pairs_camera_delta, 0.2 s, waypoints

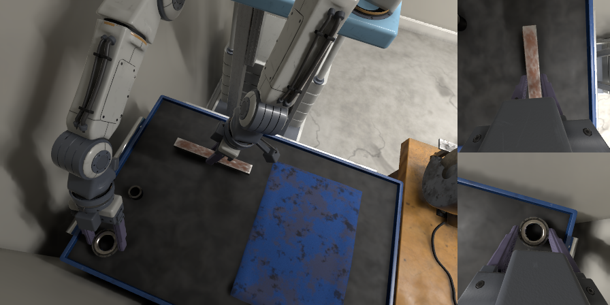R -258 188 571, -14 76 63, -98 -19 2, 56. L -37 5 659, -39 29 88, 35 -83 43, 25. Camera 629, 7 -43 -90

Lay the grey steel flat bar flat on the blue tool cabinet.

R: position x=+0 y=+0 z=+0 rotation rx=+0.3 ry=+0.0 rz=+0.7 grip=-10 | L: position x=+0 y=+3 z=+5 rotation rx=+0.0 ry=-0.1 rz=+0.0 grip=-24
